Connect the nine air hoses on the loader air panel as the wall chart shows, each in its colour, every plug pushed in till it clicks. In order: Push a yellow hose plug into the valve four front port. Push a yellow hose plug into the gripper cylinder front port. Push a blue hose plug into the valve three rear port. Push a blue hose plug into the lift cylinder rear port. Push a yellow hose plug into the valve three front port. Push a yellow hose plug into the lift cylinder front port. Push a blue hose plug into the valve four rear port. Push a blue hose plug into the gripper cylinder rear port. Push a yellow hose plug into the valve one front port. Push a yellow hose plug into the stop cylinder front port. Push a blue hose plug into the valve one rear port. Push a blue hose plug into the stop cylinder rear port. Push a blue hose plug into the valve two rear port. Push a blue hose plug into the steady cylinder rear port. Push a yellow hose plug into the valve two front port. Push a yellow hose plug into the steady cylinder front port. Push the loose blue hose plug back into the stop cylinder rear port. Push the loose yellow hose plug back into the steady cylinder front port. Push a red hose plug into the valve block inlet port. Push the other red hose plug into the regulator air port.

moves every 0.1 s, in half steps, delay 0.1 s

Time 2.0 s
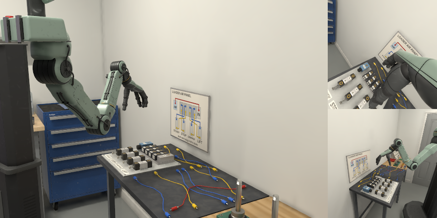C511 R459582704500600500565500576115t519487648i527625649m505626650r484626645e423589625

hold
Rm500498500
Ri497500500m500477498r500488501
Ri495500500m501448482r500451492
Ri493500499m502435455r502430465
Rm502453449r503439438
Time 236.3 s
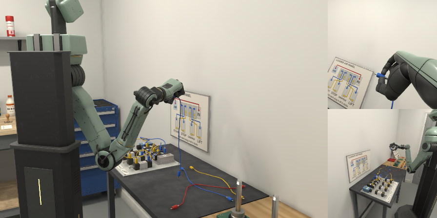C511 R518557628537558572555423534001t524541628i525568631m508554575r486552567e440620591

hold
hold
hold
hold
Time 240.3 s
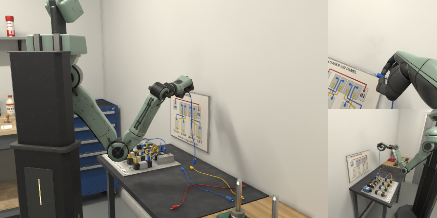C511 R534557679540559570557424531000t523541628i525567631m508554575r486552567e447617620

R489502633501506497500
R482502637500506500500
R474502639500506500500
R463502635
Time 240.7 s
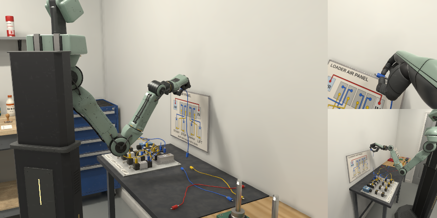C511 R532558708543559569558424529000t523541629i525567631m508554575r486552567e445616636

R453502632501504497500
R447502626501506497500
R445504622
R449504611502504499500
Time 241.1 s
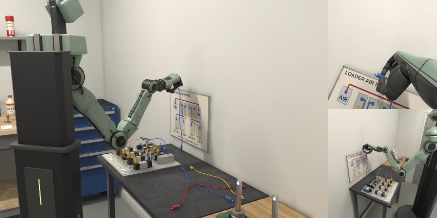C511 R522559737545559567559424527000t523541629i525567631m508554575r486552567e438614651

R454502600500504500500
R458502589500504500500
R463502577
R468502566
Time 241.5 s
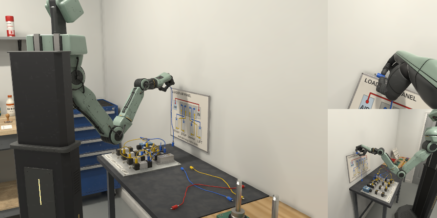C511 R512560759547559566559424526000t523541629i525567631m508554575r486552567e433610662

R474500556500502500500t502513494i503488493
R480500544t501508496i501492496
R483500533t501506497i500494497
R489500522
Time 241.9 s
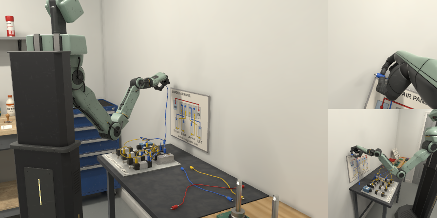C511 R507560770548559565560424525001t523541629i526567631m508554575r486552567e430607667

R493500513t501507497
R498500505
hold
hold
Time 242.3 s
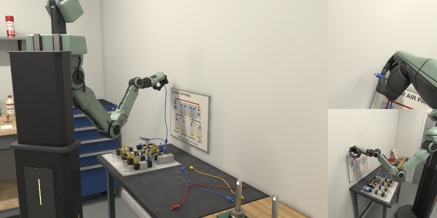C511 R506560773548559565560424525001t523541629i525567631m508554575r486552567e430606668

hold
hold
hold
hold
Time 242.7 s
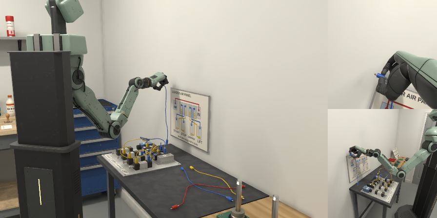C511 R506560773548559565560424525001t523541629i525567631m508554575r486552567e430607668

hold
hold
hold
hold
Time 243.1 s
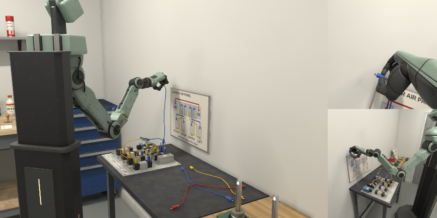C511 R506560773548559565560424525001t523541629i525567631m508554575r486552567e430607668

hold
hold
hold
hold
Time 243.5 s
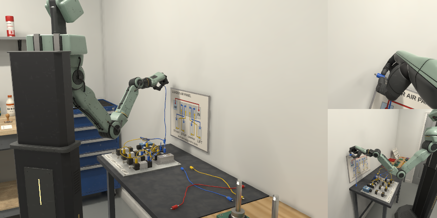C511 R506560773548559565560424525001t523541629i525567631m508554575r486552567e430607668

hold
R504502498
R507504496
R512510489
